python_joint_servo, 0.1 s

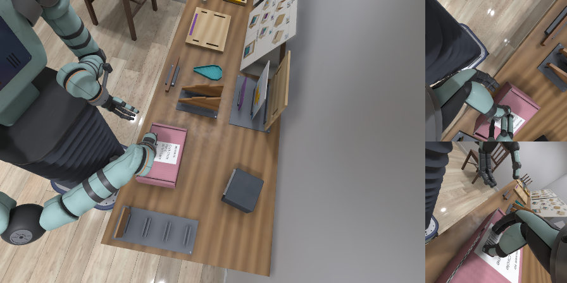R joints 47 15 -49 84 93 -85 -21, 397 63 75, 0 1 -100, -21 98 1, 35, tips 13 15 104, 18 62 105, 4 62 105. L joints 4 13 -46 141 55 -164 -62, 304 137 137, 89 15 -42, 43 -2 90, 45, tips 13 -10 104, 17 -68 105, 3 -68 106. Torso joints 312. Base. Camera 604 -160 840, -2 41 -91, 93 35 14
right.servo_j([0.815, 0.268, -0.855, 1.471, 1.629, -1.476, -0.373])
right.gripper.move(0.035)
right.move_thumb(0.013, 0.015, 0.104)
right.move_index(0.018, 0.062, 0.105)
right.move_middle(0.004, 0.062, 0.105)
left.servo_j([0.070, 0.223, -0.801, 2.459, 0.968, -2.854, -1.078])
left.gripper.move(0.045)
left.move_thumb(0.013, -0.010, 0.104)
left.move_index(0.017, -0.068, 0.105)
left.move_middle(0.003, -0.068, 0.106)
torso.move(0.312)
base.move(0.000, 0.000, 0.000)

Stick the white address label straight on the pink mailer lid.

right.servo_j([0.828, 0.287, -0.843, 1.501, 1.656, -1.504, -0.343])
right.gripper.move(0.034)
right.move_thumb(0.013, 0.016, 0.104)
right.move_index(0.018, 0.063, 0.105)
left.servo_j([0.068, 0.223, -0.802, 2.460, 0.967, -2.855, -1.078])
